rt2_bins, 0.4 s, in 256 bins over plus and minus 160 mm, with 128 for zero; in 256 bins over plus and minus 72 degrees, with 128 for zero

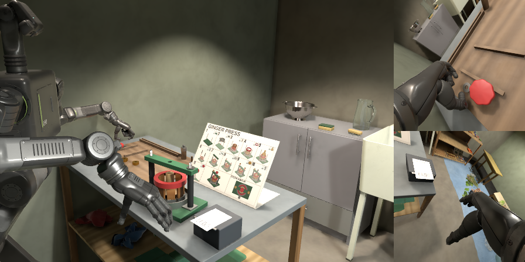R 399 -403 991, 0 0 -100, 99 -17 0, 96, tips 15 -12 123, 21 106 124, 4 106 125, -13 107 122, -28 104 102. L 248 712 848, 0 0 -100, -100 -10 0, 26, tips 16 -19 107, 16 -75 108, 6 -44 74, -9 -40 66, -21 -39 60. Base. Camera 435 -1117 1434, 13 95 -28, 99 -13 1

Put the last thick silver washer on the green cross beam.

0 128 128 128 128 128 128 0 128 128 128 128 128 128 128 128 128 128 128 128 128 128 128 129 127 127 128 128 128 186 128 128 128 128 128 128 128 128 128 128 128 128 128 128 128 128 128 128
